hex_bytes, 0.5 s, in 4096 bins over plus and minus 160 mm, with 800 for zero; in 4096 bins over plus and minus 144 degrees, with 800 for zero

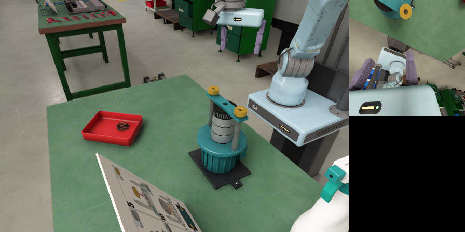R 127 206 597, 0 100 0, -92 0 39, 72. Camera 1364, -1 58 81, 100 2 0

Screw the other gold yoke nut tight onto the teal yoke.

done
